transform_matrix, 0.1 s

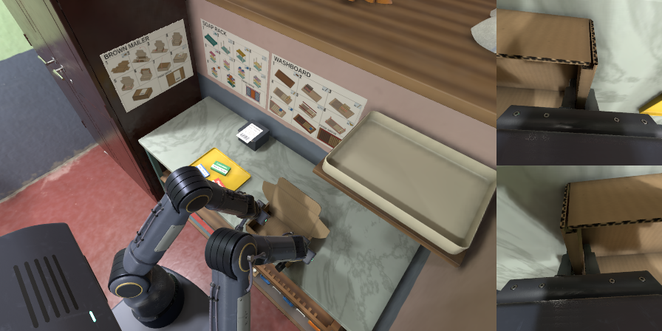R 542 -95 820, 44 0 -90, 1 100 0, 14. L 542 116 821, 44 0 -90, 0 100 0, 9. Base. Camera 125 -199 1845, 44 41 -80, 69 -73 0
right matrix: -0.900 0.007 0.436 0.542 0.008 1.000 -0.001 -0.095 -0.436 0.002 -0.900 0.820; gripper: 0.014
left matrix: -0.899 0.005 0.438 0.542 0.006 1.000 0.001 0.116 -0.438 0.003 -0.899 0.821; gripper: 0.009
base: 0.000 0.000 0.000

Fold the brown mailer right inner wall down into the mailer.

right matrix: -0.881 0.007 0.473 0.542 0.004 1.000 -0.008 -0.093 -0.473 -0.005 -0.881 0.827; gripper: 0.022
left matrix: -0.898 0.004 0.440 0.542 0.005 1.000 0.001 0.116 -0.440 0.003 -0.898 0.829; gripper: 0.022
